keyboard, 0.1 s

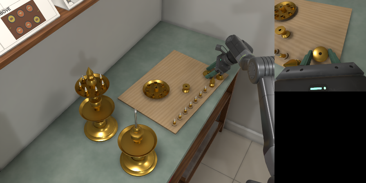R 340 1086 1189, -62 77 16, 26 0 97, 55. Base. Camera 1912, -3 72 70, 100 4 0

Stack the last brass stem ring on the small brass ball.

> r4 x10
